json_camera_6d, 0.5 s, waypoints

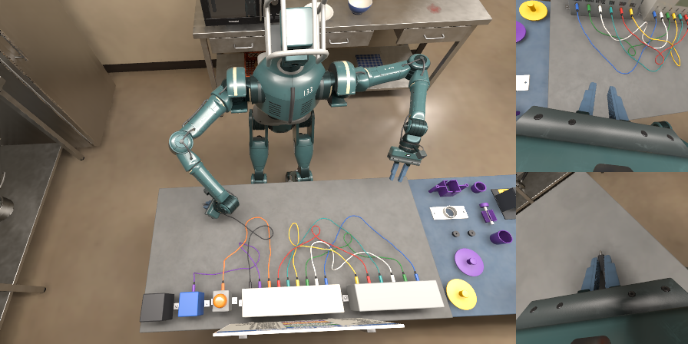R -233 154 1208, -58 12 81, 40 -82 41, 11. L 561 24 1067, -15 91 39, -97 -21 12, 22. Base. Camera 1159, -2 -45 -89
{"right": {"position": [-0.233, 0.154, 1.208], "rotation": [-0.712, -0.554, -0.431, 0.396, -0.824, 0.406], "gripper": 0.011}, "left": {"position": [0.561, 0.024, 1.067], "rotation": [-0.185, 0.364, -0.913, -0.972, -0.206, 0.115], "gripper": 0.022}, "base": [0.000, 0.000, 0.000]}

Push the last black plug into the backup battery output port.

{"right": {"position": [-0.244, 0.154, 1.164], "rotation": [-0.773, -0.330, -0.542, 0.073, -0.894, 0.441], "gripper": 0.000}, "left": {"position": [0.561, 0.025, 1.067], "rotation": [-0.185, 0.364, -0.913, -0.972, -0.206, 0.115], "gripper": 0.023}, "base": [0.000, 0.000, 0.000]}
